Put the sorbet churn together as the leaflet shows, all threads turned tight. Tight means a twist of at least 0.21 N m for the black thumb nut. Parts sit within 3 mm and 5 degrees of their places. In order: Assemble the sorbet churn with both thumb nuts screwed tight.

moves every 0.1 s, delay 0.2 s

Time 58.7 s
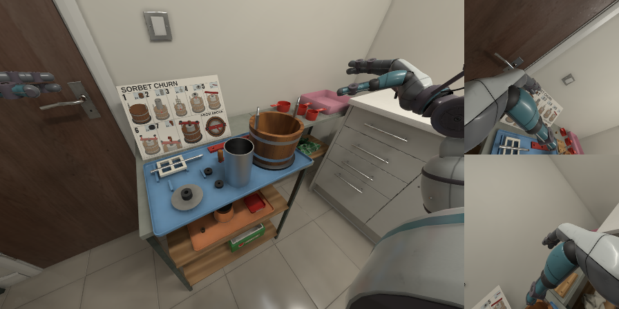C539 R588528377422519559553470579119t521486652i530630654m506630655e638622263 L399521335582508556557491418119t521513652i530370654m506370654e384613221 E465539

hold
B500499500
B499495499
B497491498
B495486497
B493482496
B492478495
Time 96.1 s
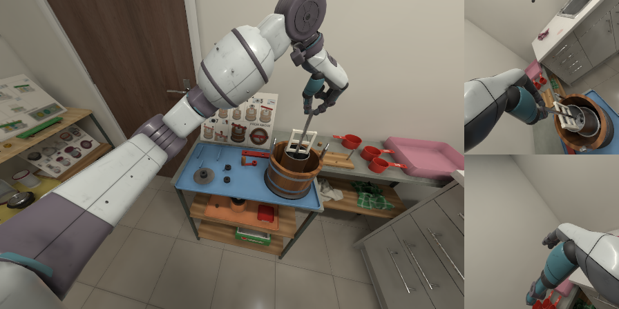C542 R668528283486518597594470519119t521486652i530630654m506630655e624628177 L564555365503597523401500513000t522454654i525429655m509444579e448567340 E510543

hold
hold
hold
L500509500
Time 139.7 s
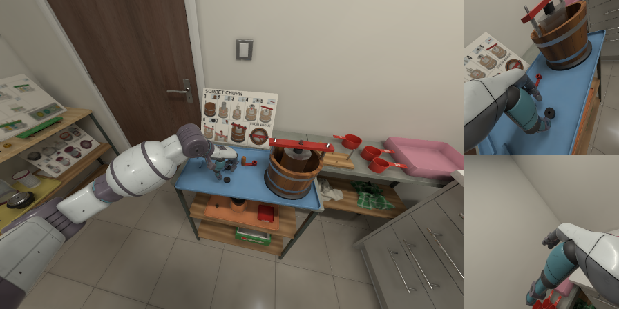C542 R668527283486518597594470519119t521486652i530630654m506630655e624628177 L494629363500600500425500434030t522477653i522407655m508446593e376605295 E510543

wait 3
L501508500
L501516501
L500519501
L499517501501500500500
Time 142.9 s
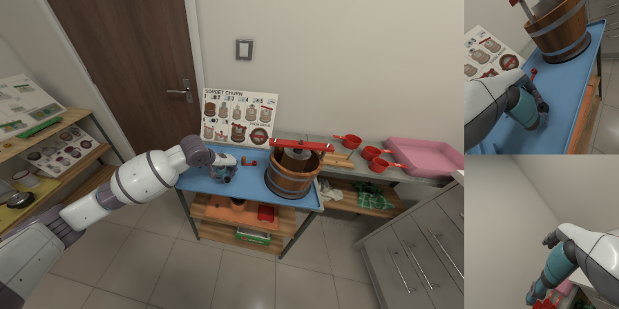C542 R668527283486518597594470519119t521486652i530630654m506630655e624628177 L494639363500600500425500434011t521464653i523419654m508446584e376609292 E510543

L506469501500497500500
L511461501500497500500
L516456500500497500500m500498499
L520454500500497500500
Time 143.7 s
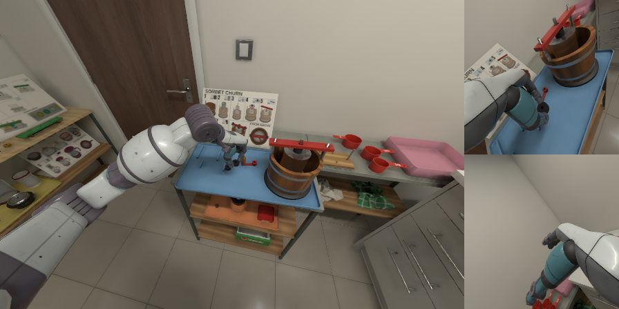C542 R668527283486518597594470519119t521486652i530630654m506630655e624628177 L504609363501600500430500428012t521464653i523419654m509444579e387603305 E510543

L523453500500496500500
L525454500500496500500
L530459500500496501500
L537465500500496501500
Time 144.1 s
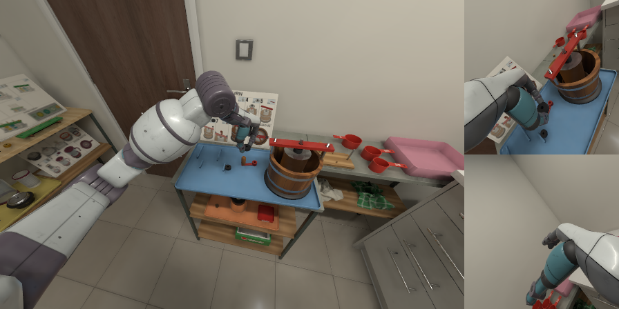C542 R668527283486518597594470519119t521486652i530630654m506630655e624628177 L515588363501600500434501425012t521464653i523419654m509444579e400596318 E510543

L543474499500496500500
L548482498501496500500e546484518
L551491497501496500500e547487514
L551496498501497500500e547491510
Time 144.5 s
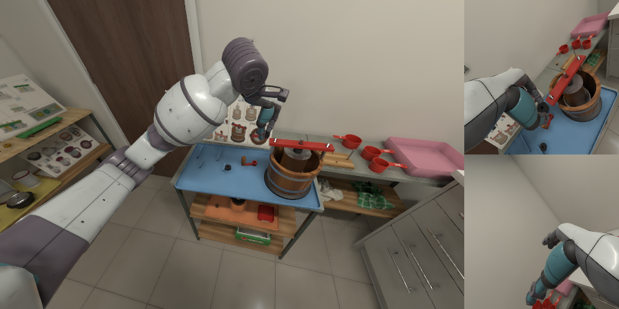C542 R668527283486518597594470519119t521486652i530630654m506630655e624628177 L531575363500600500439500421012t521464653i523419654m509444579e419587330 E510543

L551500498500497500500e547494507
L552500497501496499500e540484508
L553501497501496499500e529466512
L551500498501497499500e524453514
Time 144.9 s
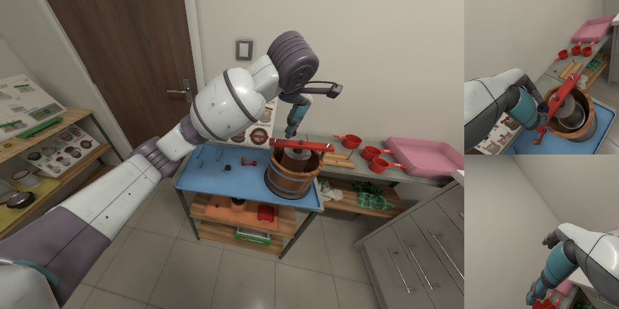C542 R668527283486518597594470519119t521486652i530630654m506630655e624628177 L554573362500600499443499418012t521464653i523419654m509444579e440582335 E510543

L549501499501497499500e527460510
L548502498501496499500e536478503
L540507498500497498500e533494498
L527514499500498498500
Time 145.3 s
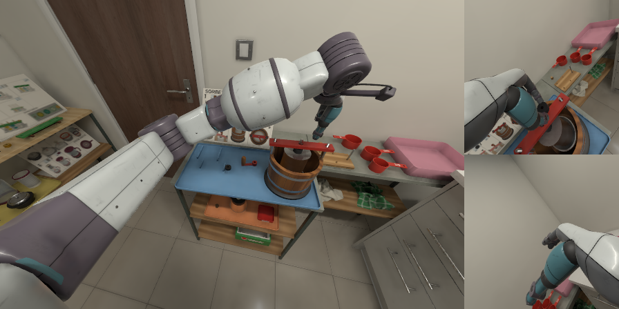C542 R668527283486518597594470519119t521486652i530630654m506630655e624628177 L576573361499600500448500415012t522464653i523419654m509444579e454566340 E510543

L512514500501498499500
L503507500
hold
hold
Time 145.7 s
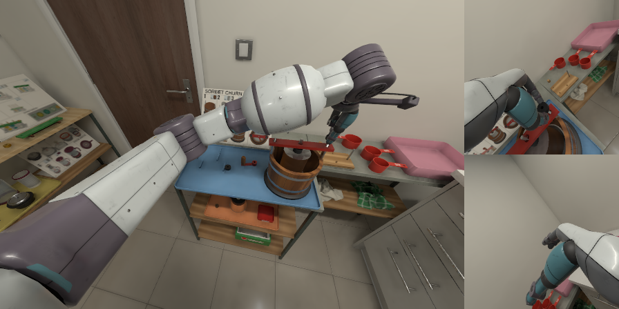C542 R667527283486518597594470519119t521486652i530630654m506630655e624628177 L586578361500600500451500413012t522464653i523419654m509444579e465565339 E510543

L500501500
hold
hold
hold
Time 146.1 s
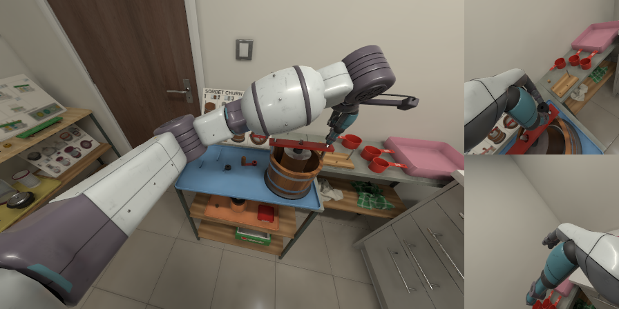C542 R668527283486518597594470519119t521486652i530630654m506630655e624628177 L586578361501600501451501413012t522464653i523419654m509444579e465565339 E510543

L500501500
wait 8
L500499500
hold
hold
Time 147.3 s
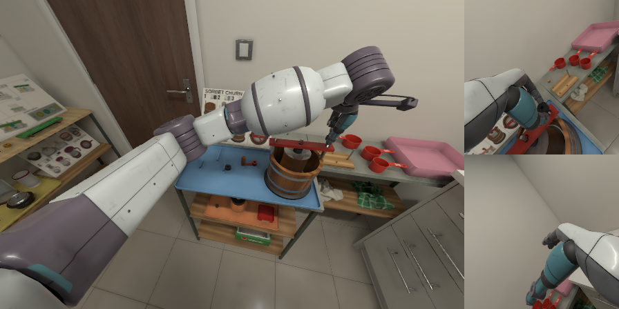C542 R668527283486518597594470519119t521486652i530630654m506630655e624628177 L587578361501600501451501413012t522464653i523419654m509444579e465566339 E510543

hold
L500501499
L501503498
L501504498
L501505499
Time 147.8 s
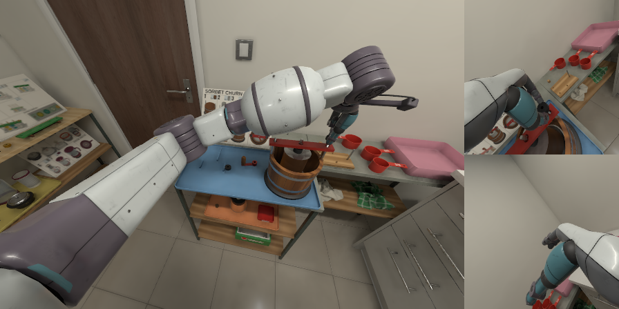C542 R668527283486518597594470519119t521486652i530630654m506630655e624628177 L587578360501600501451501413012t522464653i523419654m509444579e465566339 E510543

L500505499
L500505499
L500505500
L500505500
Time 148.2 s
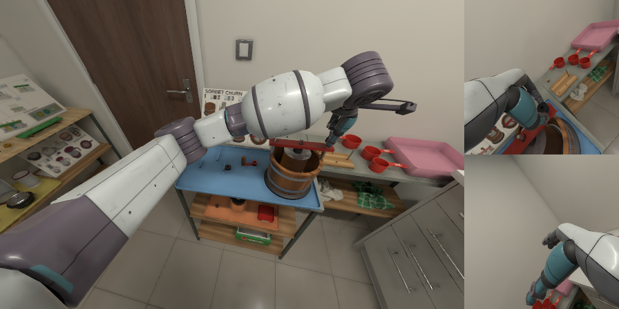C542 R668527283486518597594470519119t521486652i530630654m506630655e624628177 L587580360501600501451501413012t522464653i523419654m509444579e465567338 E510543

L499505500
L500505500
L500504500
hold
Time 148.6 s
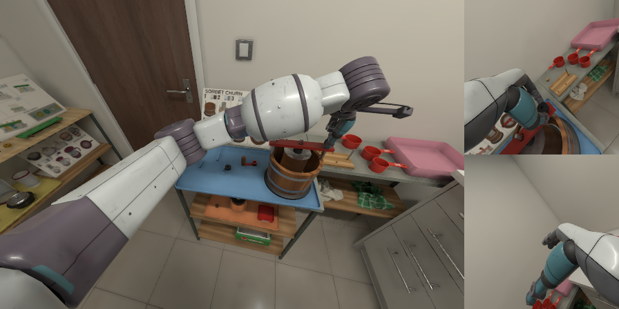C542 R668527283486518597594470519119t521486652i530630654m506630655e624628177 L587583360501600501451501413012t522464653i523419654m509444579e464568338 E510543

L500500500
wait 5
Lt501491498i501508498m500500501
Lt500503500i500497500m500500503
Lt500504500i500495500m500500504
Lt500504500
Lm500500503
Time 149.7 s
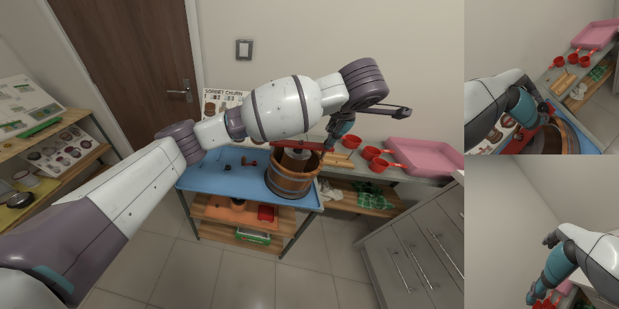C542 R668527283486518597594470519119t521486652i530630654m506630655e624628177 L587583360501600501451501413013t522465653i523417654m509444580e464569338 E510543

hold
Lt500499500i500501500m500500502
Lt501494499i501506499
Lt501486498i501514498m500500502
Lt502482496i502518496
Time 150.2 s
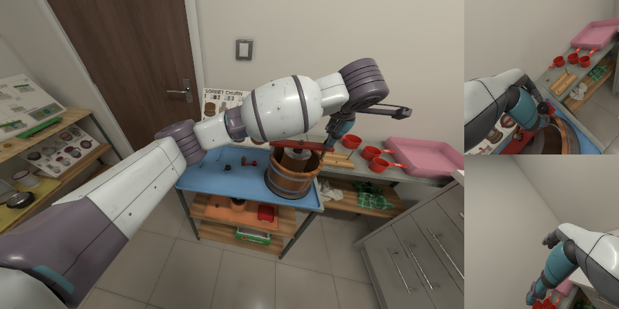C542 R668527283486518597594470519119t521486652i530630654m506630655e624628177 L587583360501600501451501413019t521468653i523414654m509445585e464569338 E510543

Lt498483496i503518496
Lt497483496
Li505517495
Lt497482496i505518495
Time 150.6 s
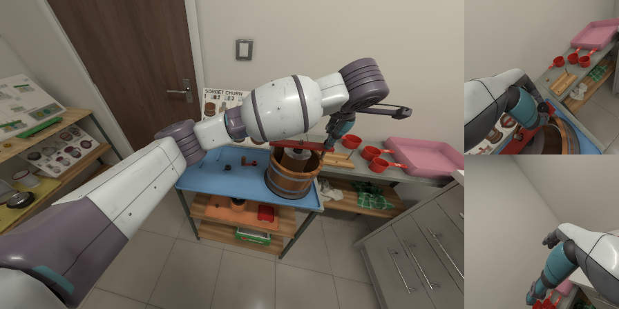C542 R668527283486518597594470519119t521486652i530630654m506630655e624628177 L587583360501600501451501413012t521464653i523418654m509445587e464569338 E510543

Lt497481496i505519495m500500501
Lt498480496i504519495
Lt500479496i503520494
Lt502479497i501520495
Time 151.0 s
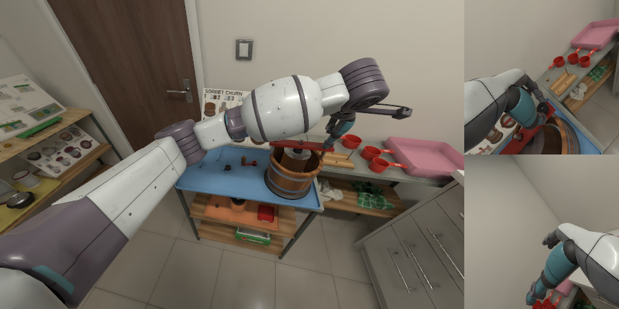C542 R668527283486518597594470519119t521486652i530630654m506630655e624628177 L587583360501600501451501413010t514462653i530419655m509445587e464569338 E510543

Lt504479497
Lt496497500i502503500
Lt495500500i503500499
Lt496502500i503499499
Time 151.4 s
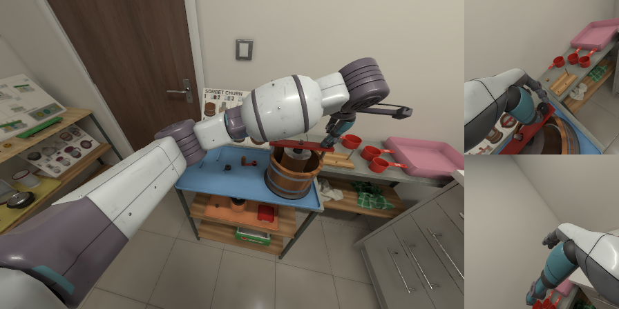C542 R668527283486518597594470519119t521486652i530630654m506630655e624628177 L587583360501600501451501413002t506457653i539425655m509445588e464569338 E510543

Lt501504500i499496500
Lt509508500i492492500
L500500499t515510500i485491500
Lt516508500i484494500
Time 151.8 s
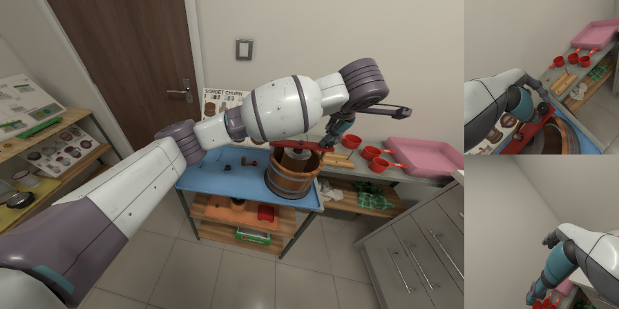C542 R668527283486518597594470519119t521486652i530630654m506630655e624628177 L587583360501600501451501413004t502458653i542423654m509445588e464569338 E510543

Lt511501499i490501499
Lt506491498i496510498
Lt503483497i501516497
Lt499483496i503518496
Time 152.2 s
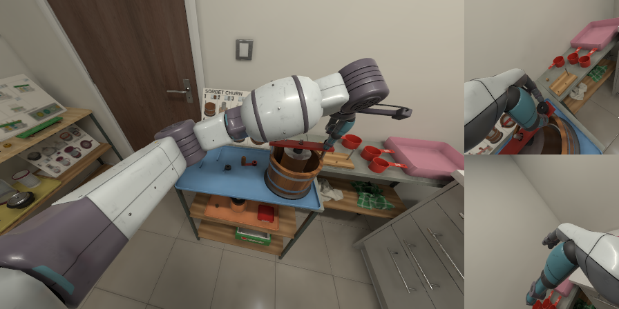C542 R668527283486518597594470519119t521486652i530630654m506630655e624628177 L587583360501600501451501413017t520467653i524415654m509445588e464569338 E510543

hold
Lt498483495i504518495
Lt498483496i504518495
Lt498481496i505518495
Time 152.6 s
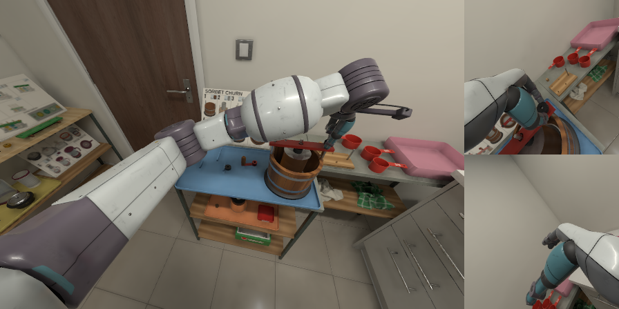C542 R668527283486518597594470519119t521486652i530630654m506630655e624628177 L587583360501600501451501413012t519463653i524418654m509445588e464569338 E510543

Lt498480496i504519494
Lt499480497i503520495
Lt501480497i501520495
Lt503480497i499520495
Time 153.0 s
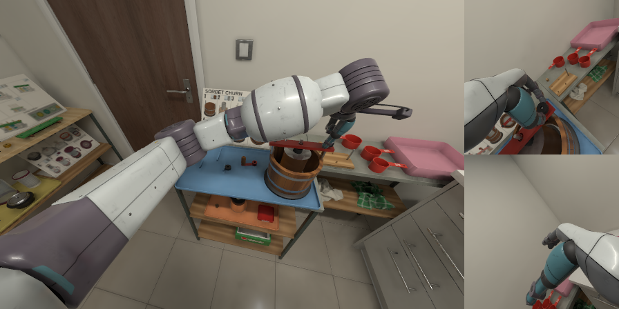C542 R668527283486518597594470519119t521486652i530630654m506630655e624628177 L587583360501600501451501413009t512461653i532420655m509445588e464569338 E510543

Lt497496500i504505499
Lt496499500i504502499
Lt495501500i504500499
Lt498503500i501498500
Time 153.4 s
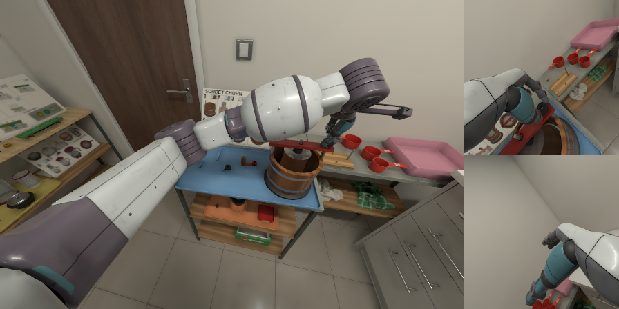C542 R668527283486518597594470519119t521486652i530630654m506630655e624628177 L587583360501600501451501413002t505457653i539424655m509445588e464569338 E510543

Lt505507500i495494500
Lt514510500i488491500
Lt518509500i484492500
Lt514504499i487497499
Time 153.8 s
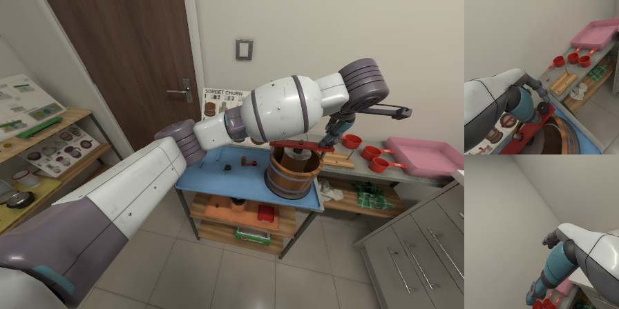C542 R668527283486518597594470519119t521486652i530630654m506630655e624628177 L587583360501600501451501413006t503459653i541422655m509445588e464569338 E510543

Lt507495498i493506498
Lt503486497i499514497
Lt502482496i501518496
Lt499483496i503518496
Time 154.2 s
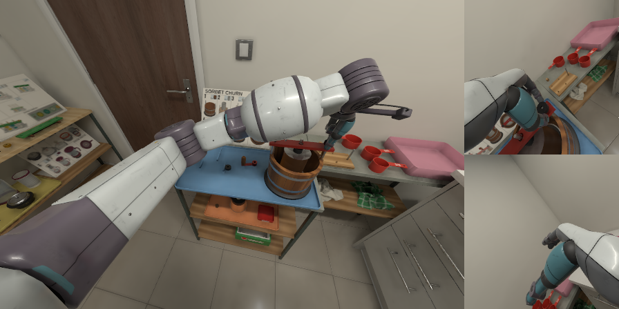C542 R668527283486518597594470519119t521486652i530630654m506630655e624628177 L587583360501600501451501413015t521466652i524416654m509445588e464569338 E510543

Lt498483496
Lt497483496i505518496
Lt497482496i505518495
Lt498480496i506519495
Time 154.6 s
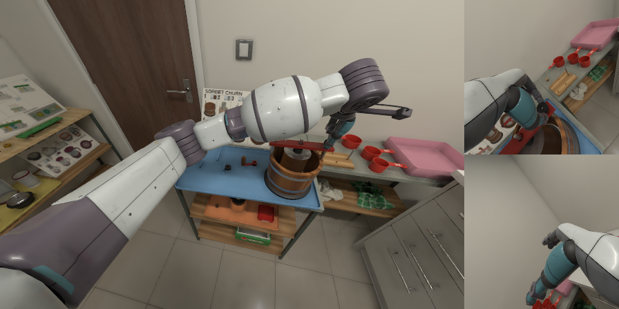C542 R668527283486518597594470519119t521486652i530630654m506630655e624628177 L587583360501600501451501413012t518464653i524418654m509445588e464569338 E510543

Lt499480496
Lt501479497i503520495
Lt502480497i500520495
Lt504480497
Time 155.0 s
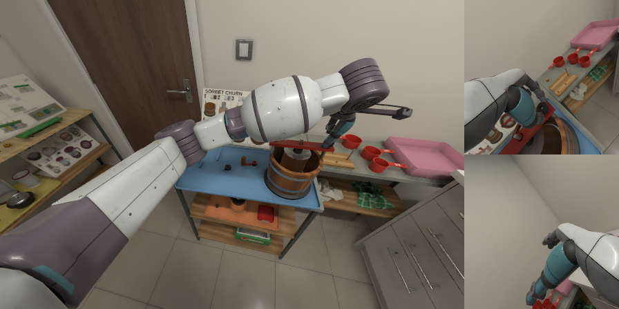C542 R668527283486518597594470519119t521486652i530630654m506630655e624628177 L587583360501600501451501413006t510460653i534421655m509445588e464569338 E510543

Lt497498500i503503499
Lt495501500i504500499
Lt497503500i504499499
Lt502506500i498495500
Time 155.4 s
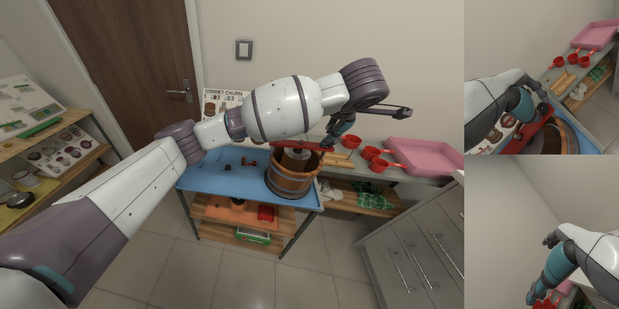C542 R668527283486518597594470519119t521486652i530630654m506630655e624628177 L587583360501600501451501413001t503456653i540425655m509445588e464569338 E510543

Lt510509500i490491500
Lt516510500i484491500
Lt516507500i485494500
Lt510499499i491502499
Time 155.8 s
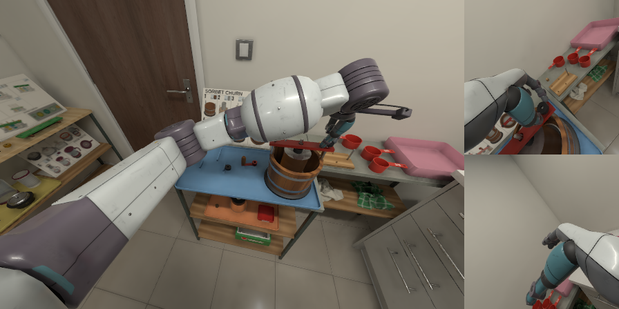C542 R668527283486518597594470519119t521486652i530630654m506630655e624628177 L587583360501600501451501413012t508463653i535418654m509445588e464569338 E510543

Lt505489498i497511498
Lt503482496i501518496
Lt499483496i503518496
Lt498483496
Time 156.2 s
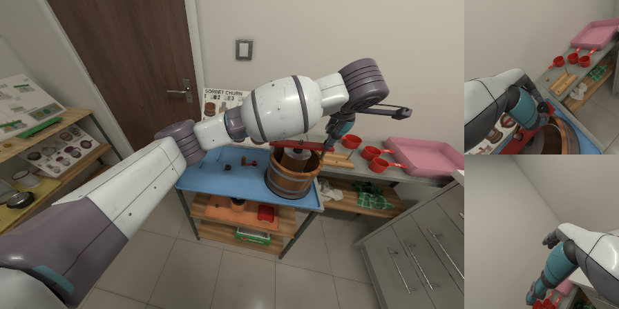C542 R668527283486518597594470519119t521486652i530630654m506630655e624628177 L587583360501600501451501413013t521464653i523417654m509445588e464569338 E510543

Lt497483496i504518496
Lt498482496i505518495
Lt498481496i505519495
Lt499480496i504519494
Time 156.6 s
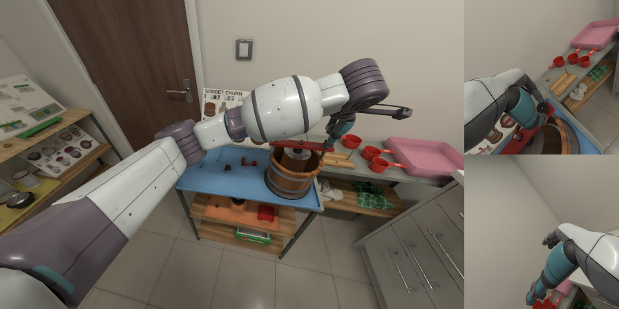C542 R668527283486518597594470519119t521486652i530630654m506630655e624628177 L587583360501600501451501413011t516463653i526418655m509445588e464569338 E510543

Lt501480497i503520495
Lt502479497i501520495
Li499519495
Lt497497500i503504499
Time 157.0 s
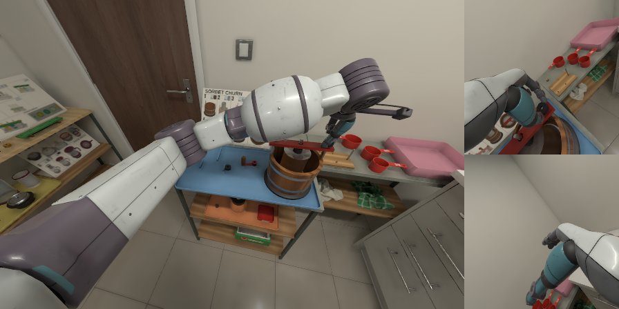C542 R668527283486518597594470519119t521486652i530630654m506630655e624628177 L587583360501600501451501413005t508459653i536422655m509445588e464569338 E510543

Lt496500500i504501499
Lt495502500i504499499
Lt499504500i500497500
Lt507508500i494493500
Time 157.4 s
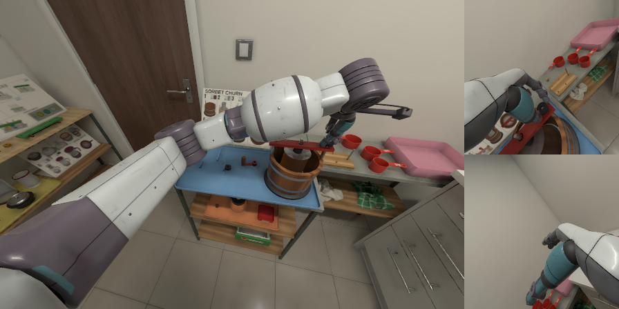C542 R668527283486518597594470519119t521486652i530630654m506630655e624628177 L587583360501600501451501413002t503457653i541425654m509445588e464569338 E510543

Lt515510500i486491500
Lt517508500i484493500
Lt512502499i488499499
Lt507493498i495508498
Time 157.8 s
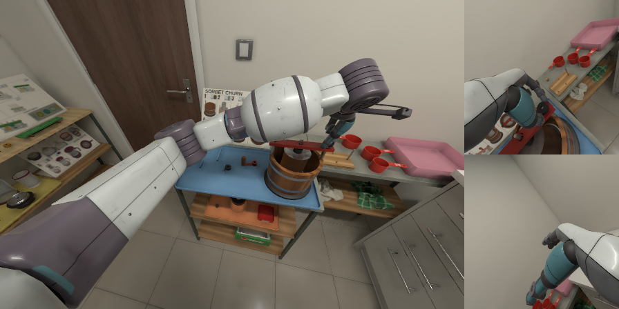C542 R668527283486518597594470519119t521486652i530630654m506630655e624628177 L587583360501600501451501413014t512465653i532416654m509445588e464569338 E510543

Lt504485497i500515497
Lt503482496i502518496
Lt499483496i503518496
Lt498483496i504518496
Lt497482496i505518495
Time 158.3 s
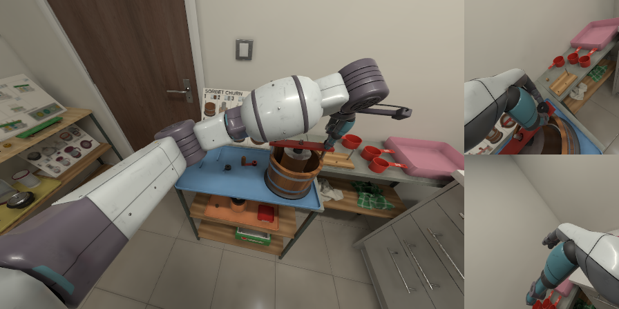C542 R668527283486518597594470519119t521486652i530630654m506630655e624628177 L587583360501600501451501413013t521464653i523418654m509445588e464569338 E510543

Lt498481496i505519495
Lt498480496i504519495
Lt500480497i503519495
Lt501479497i502520495
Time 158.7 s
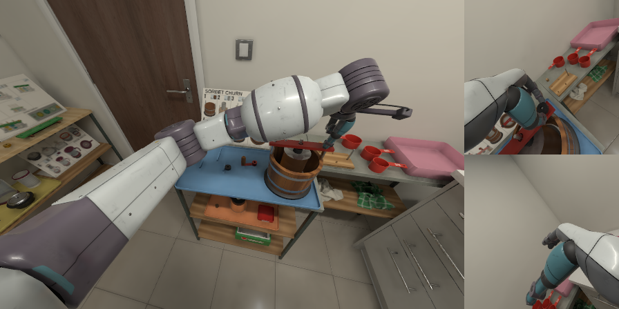C542 R668527283486518597594470519119t521486652i530630654m506630655e624628177 L587583360501600501451501413010t514462653i529419655m509445588e464569338 E510543

Lt503480497i500520495
Lt505481497
Lt497499500i503502499
Lt496502500i505499499
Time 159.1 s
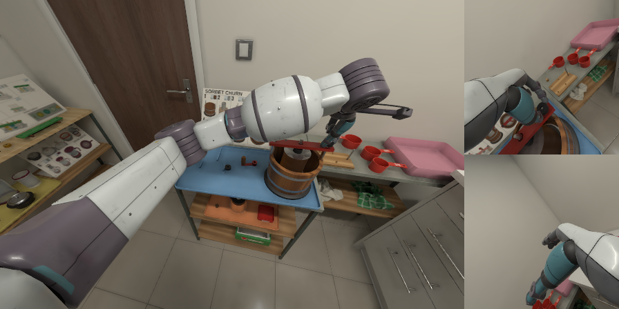C542 R668527283486518597594470519119t521486652i530630654m506630655e624628177 L587583360501600501451501413002t506457653i538424655m509445588e464569338 E510543

Lt497503500i503498499
Lt503507500i497494500
Lt512510500i489491500
Lt517509500i484492500
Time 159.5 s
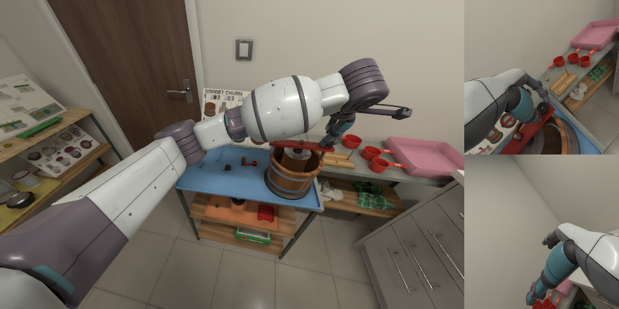C542 R668527283486518597594470519119t521486652i530630654m506630655e624628177 L587583360501600501451501413002t501457653i542424654m509445588e464569338 E510543

Lt515505500i486496500
Lt509497499i492504499
Lt504488498i498513498
Lt502482496i501518496
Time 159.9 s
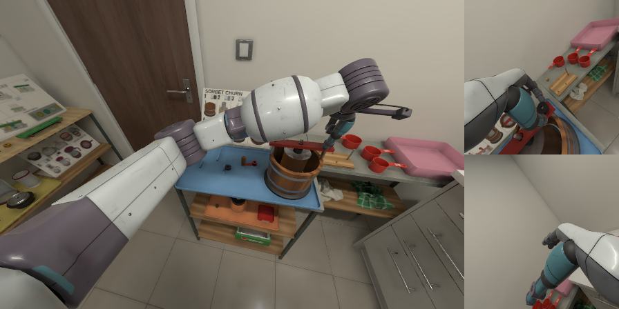C542 R668527283486518597594470519119t521486652i530630654m506630655e624628177 L587583360501600501451501413017t518467653i526415654m509445588e464569338 E510543

Lt499483496i503518496
Lt498483495
Lt498483495i505518495
Lt498482496i505518495
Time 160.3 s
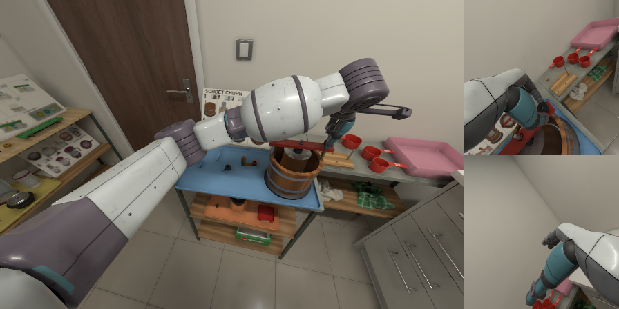C542 R668527283486518597594470519119t521486652i530630654m506630655e624628177 L587583360501600501451501413012t520464653i524418655m509445588e464569338 E510543

Lt498481496i505519494
Lt499480497i504519495
Lt500479497i502520495
Lt502479497i501520495
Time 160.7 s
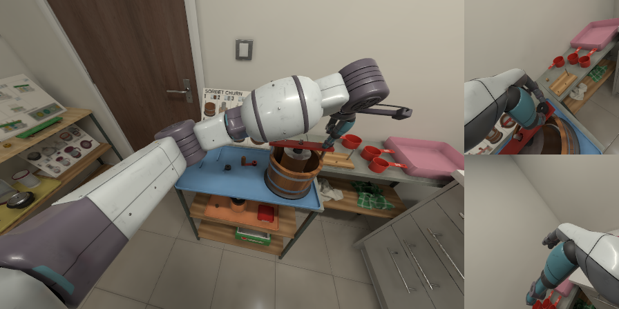C542 R668527283486518597594470519119t521486652i530630654m506630655e624628177 L587583360501600501451501413009t512461653i531420654m509445588e464569338 E510543

hold
Lt497498500i503503499
Lt496501500i504500499
Lt496502500i503499499
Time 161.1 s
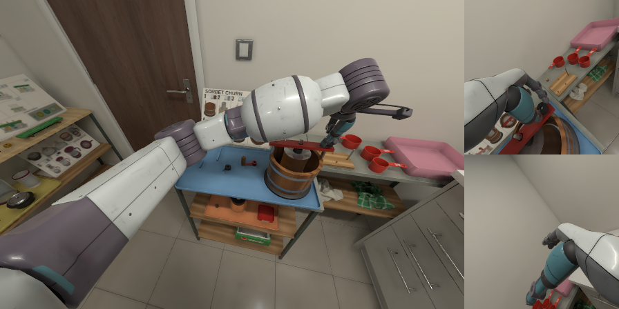C542 R668527283486518597594470519119t521486652i530630654m506630655e624628177 L587583360501600501451501413000t505455653i539425655m509445588e464569338 E510543

Lt501505500i499496500
Lt509509500i492492500
Lt515510500i485491500
Lt516508500i484493500
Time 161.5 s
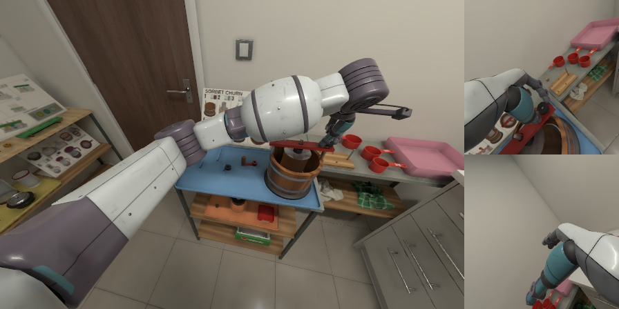C542 R668527283486518597594470519119t521486652i530630654m506630655e624628177 L587583360501600501451501413005t503459653i541422654m509445588e464569338 E510543

Lt511501500i490500500
Lt506491498i496509498
Lt503483497i500517497
Lt499482496i502519496
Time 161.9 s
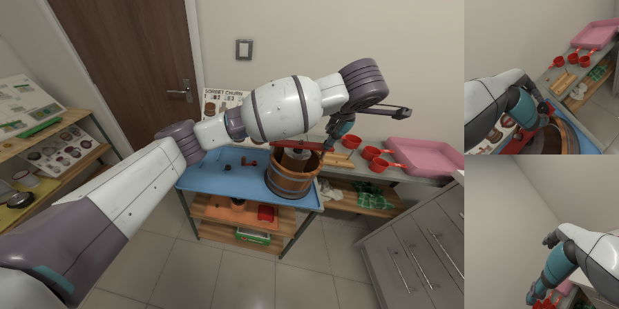C542 R668527283486518597594470519119t521486652i530630654m506630655e624628177 L587583360501600501451501413016t520466653i524416654m509445588e464569338 E510543

Li503518496
Lt498483495i504518495
L500501500t498482496i505518495
Lt498481496i506519495
